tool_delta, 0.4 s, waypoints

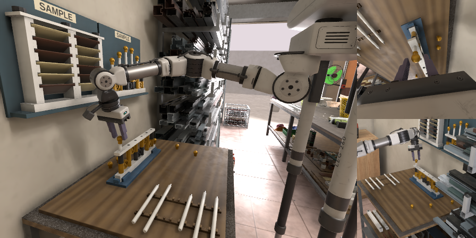R -218 234 656, 11 95 29, -93 0 37, 38. Base. Camera 447, 1 24 97, 100 -4 0

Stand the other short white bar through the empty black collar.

R492468482500514499499 B499500500
